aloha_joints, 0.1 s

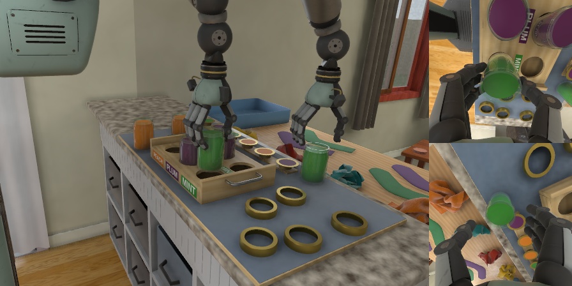R joints 101 17 -127 62 -64 25 -19, 665 -204 136, 0 0 -100, -91 40 0, 92, tips 0 -55 145, 23 53 147, 0 54 147, -23 53 147. L joints 103 -8 -109 100 -68 9 19, 387 -110 145, 0 0 -100, 100 2 0, 61, tips 0 40 145, 23 -32 146, 0 -39 147, -23 -31 147. Torso joints 840. Camera -21 -736 399, 52 78 -34, 84 -54 4
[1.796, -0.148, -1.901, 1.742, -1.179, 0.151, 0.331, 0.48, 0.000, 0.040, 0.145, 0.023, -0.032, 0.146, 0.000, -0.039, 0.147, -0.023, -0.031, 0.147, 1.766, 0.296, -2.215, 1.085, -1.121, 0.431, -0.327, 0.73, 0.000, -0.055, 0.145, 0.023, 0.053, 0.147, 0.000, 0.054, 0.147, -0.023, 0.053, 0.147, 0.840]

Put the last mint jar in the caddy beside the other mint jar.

[1.793, -0.151, -1.903, 1.737, -1.179, 0.149, 0.330, 0.36, 0.000, 0.009, 0.137, 0.023, -0.014, 0.142, 0.000, -0.019, 0.144, -0.023, -0.014, 0.142, 1.755, 0.295, -2.216, 1.080, -1.113, 0.424, -0.327, 0.71, 0.000, -0.053, 0.145, 0.023, 0.052, 0.147, 0.000, 0.052, 0.147, -0.023, 0.052, 0.147, 0.840]
